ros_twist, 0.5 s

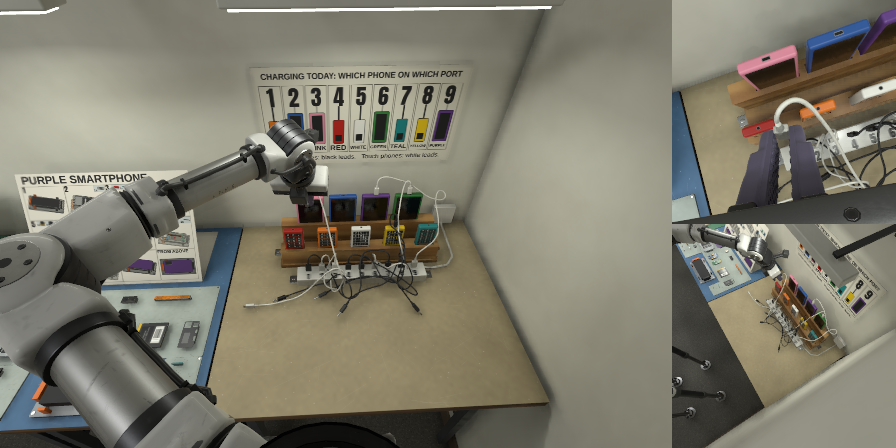R 823 38 255, 45 -5 -89, -11 -99 0, 11. Base. Head -3 44. Camera 252 -4 725, 72 -3 -69, -5 -100 0

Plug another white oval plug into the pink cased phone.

twist: {linear: {x: 0.152, y: 0.000, z: -0.052}, angular: {x: -0.03, y: -0.47, z: 0.18}}
gripper: {position: 0.000}
cmd_vel: {linear: {x: 0.000, y: 0.000}, angular: {z: 0.000}}
head: {pan: 0.00, tilt: 0.00}
